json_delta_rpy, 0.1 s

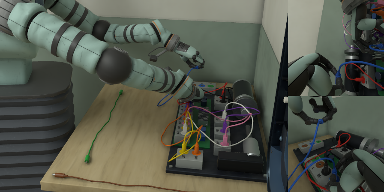R 570 -49 900, -14 65 -74, 98 19 -1, 8, tips 15 25 90, 15 54 91, 5 37 62. L 617 17 998, 60 17 -78, -58 76 -28, 3, tips 15 -27 91, 15 -47 92, 6 -37 53. Base. Camera 271 -1317 1484, 10 91 -40, 99 -11 1

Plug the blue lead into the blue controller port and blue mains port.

{"right": {"position": {"x": -0.2, "y": -0.2, "z": 1.5}, "rotation": {"roll": -3.1, "pitch": -0.6, "yaw": 0.1}, "grip": 0.11}, "left": {"position": {"x": 0.0, "y": 0.3, "z": 0.0}, "grip": 0.00}}
